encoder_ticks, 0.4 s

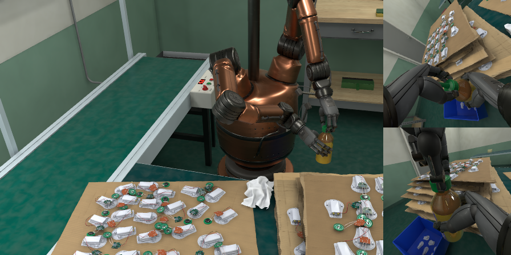R joints 32 83 39 132 -4 -79 -1, 448 37 119, 43 74 -52, 86 -51 -1, 48, tips 12 13 105, 17 71 106, 4 74 105, -10 78 102. L joints -56 42 -41 129 5 -11 9, 443 26 200, 0 1 -100, -99 15 0, 26, tips 13 -21 104, 20 -58 105, 5 -60 105, -8 -35 49. Torso joints 134. Camera 1469 -963 1043, -79 34 -51, 43 90 -7
2413,2989,2493,3551,2000,1152,2040,48,12,13,105,17,71,106,4,74,105,-10,78,102,1410,2531,1578,3512,2107,1921,2151,26,13,-21,104,20,-58,105,5,-60,105,-8,-35,49,134

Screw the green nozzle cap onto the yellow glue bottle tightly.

2413,2988,2494,3552,1999,1152,2040,33,16,43,98,17,55,105,4,66,105,-10,78,102,1720,2432,1847,3493,1809,1940,2044,11,14,-44,97,18,-47,102,5,-48,102,-8,-36,47,135
